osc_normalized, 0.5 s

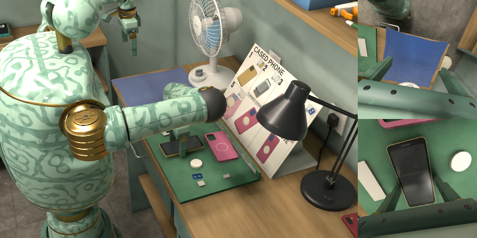R 387 21 29, 0 -1 -100, 1 -100 1, 80. L 340 401 238, 0 0 -100, 0 100 0, 110. Base. Camera -46 -1093 1045, 29 74 -60, 93 -36 0

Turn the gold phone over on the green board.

[0.002, -0.001, -0.019, 0.000, 0.000, 0.000, 0.27, 0.000, 0.000, 0.000, 0.000, 0.000, 0.000, -1.00, 0.000, 0.000, 0.000]
